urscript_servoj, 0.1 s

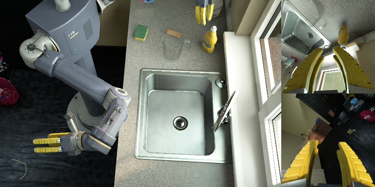R joints 81 -12 42 87 -5 123 62, 430 -505 1376, -77 -52 -37, -3 60 -80, 59. L joints 139 -1 126 109 44 74 73, 512 478 1183, 29 -22 -93, 3 97 -22, 29. Camera 915 -531 2457, -28 34 -90, 78 63 -1
servoj([1.4117, -0.2074, 0.7314, 1.5184, -0.0920, 2.1459, 1.0770]) # right
rq_move(118) # right
servoj([2.4235, -0.0123, 2.2054, 1.9062, 0.7661, 1.2904, 1.2724]) # left
rq_move(188) # left

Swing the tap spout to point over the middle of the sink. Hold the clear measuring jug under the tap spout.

servoj([1.2985, -0.1815, 0.6447, 1.4286, -0.2831, 2.1549, 1.1656]) # right
rq_move(119) # right
servoj([2.4563, 0.0955, 2.2652, 1.9714, 0.8512, 1.2282, 1.0719]) # left
rq_move(190) # left
